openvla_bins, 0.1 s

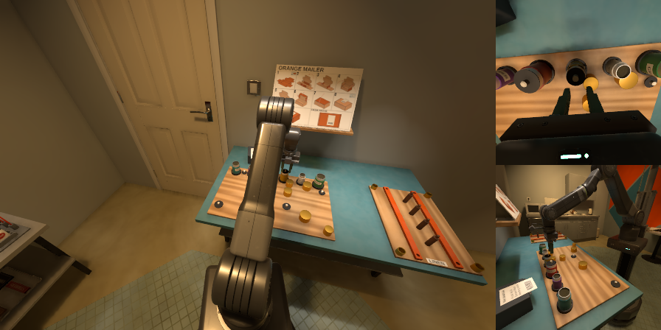R 215 28 1006, 0 76 65, 97 15 -18, 30. Base. Camera 1540, 0 -76 -65

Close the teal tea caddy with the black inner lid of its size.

127 141 118 128 128 128 70 128 128 128
